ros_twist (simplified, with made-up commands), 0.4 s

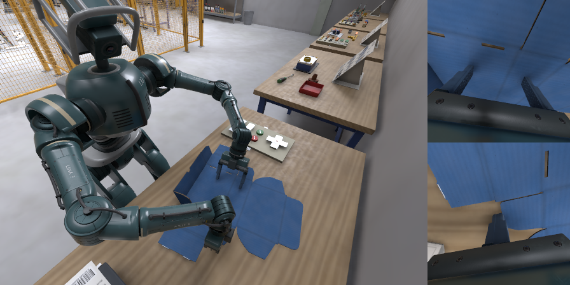R 560 -190 13, 0 -3 -100, -3 100 -3, 0. L 503 63 18, 0 -42 -91, 100 0 0, 96. Base. Camera 633 -441 697, -29 69 -67, 90 43 5

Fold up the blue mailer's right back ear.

right_twist: {linear: {x: -0.001, y: -0.003, z: 0.026}, angular: {x: 0.00, y: 0.00, z: 0.00}}
right_gripper: {position: 0.000}
left_twist: {linear: {x: 0.000, y: 0.000, z: 0.000}, angular: {x: 0.00, y: 0.00, z: 0.00}}
left_gripper: {position: 0.096}
cmd_vel: {linear: {x: 0.000, y: 0.000}, angular: {z: 0.000}}
